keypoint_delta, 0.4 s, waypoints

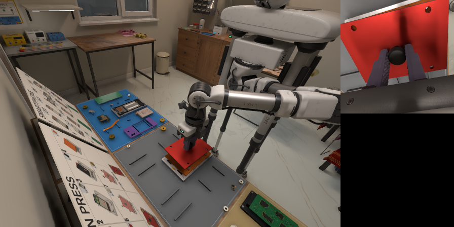R 105 468 415, 0 100 0, 76 0 65, 25. Base. Camera 556, 4 61 79, 100 -7 0

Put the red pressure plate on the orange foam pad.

R504501502520501514481501483 B500500500
